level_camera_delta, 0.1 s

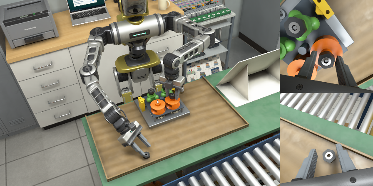R -71 998 752, 60 72 -35, -51 0 -86, 41. L 74 931 1017, 0 100 0, 86 0 -52, 40. Base. Camera 1065, -6 66 75, 100 9 0

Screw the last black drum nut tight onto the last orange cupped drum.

R500503500 L500500500500488500500
